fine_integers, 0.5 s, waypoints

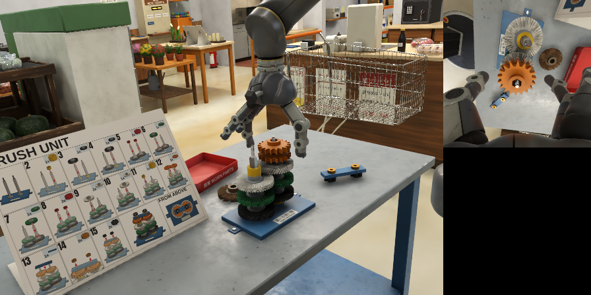R 495 255 974, 0 0 -100, 93 38 0, 117, tips 0 -71 176, 30 125 157, 0 69 178, -30 124 157. Base. Camera -225 771 1306, 83 -43 -35, -49 -87 -9
49514,25499,97361,17512,26067,58,11690,0,-7125,17600,3034,12455,15689,0,6895,17839,-3034,12445,15724,0,0,0

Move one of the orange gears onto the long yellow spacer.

49514,25499,97761,17602,25961,18,9552,0,-5925,17600,3034,12464,15680,0,5795,17839,-3034,12384,15772,95,3,-3
